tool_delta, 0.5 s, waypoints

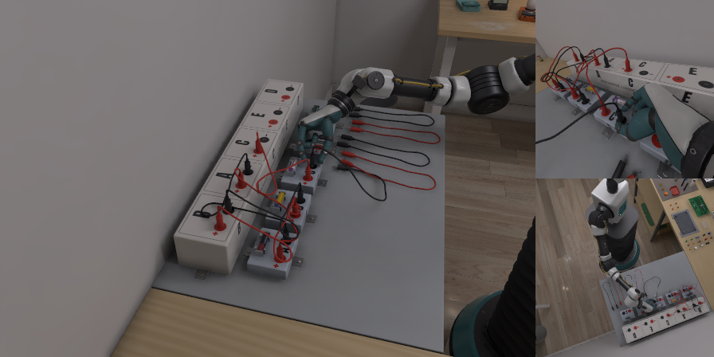R 96 708 959, -9 70 -71, -99 -11 2, 13, tips 15 27 124, 15 67 126, 6 43 70, -10 41 63, -22 39 56. Base. Camera 1576, -1 63 78, 100 2 0

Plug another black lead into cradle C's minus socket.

R511502491500500500499t500500500i500499500m500500504r500500503l500500503 B500500500
